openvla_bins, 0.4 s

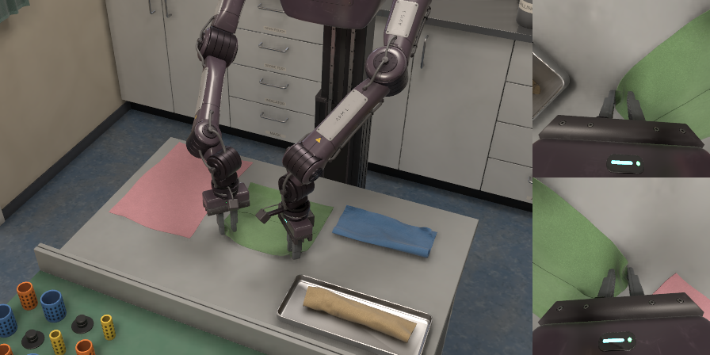R -100 131 1797, 1 80 60, -94 22 -28, 21. L 69 182 1728, 0 79 61, -35 -57 74, 21. Base. Camera 2069, -1 -78 -62

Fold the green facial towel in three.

131 128 129 128 128 128 36 127 127 130 129 129 128 38 128 128 128
